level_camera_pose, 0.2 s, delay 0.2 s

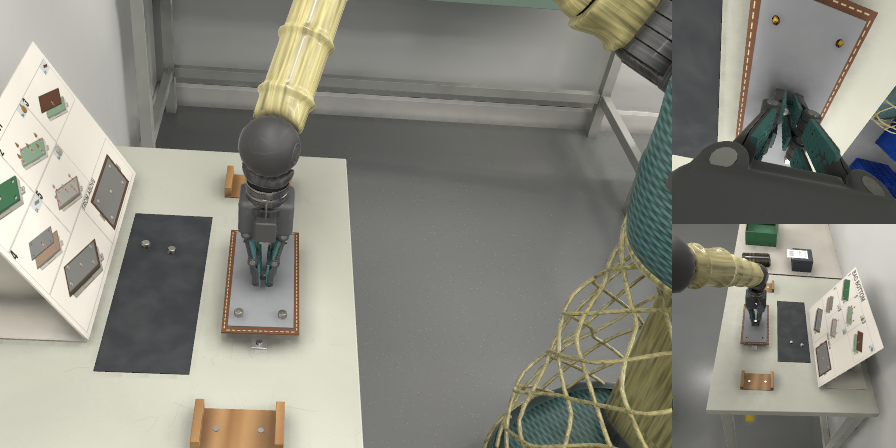R -41 867 940, -1 100 -1, 100 1 2, 7. Base. Camera 918, 5 63 77, 100 -9 0
R490717485499600499600501502007 B500500500

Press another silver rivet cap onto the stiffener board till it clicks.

R490719485500600499600500502000
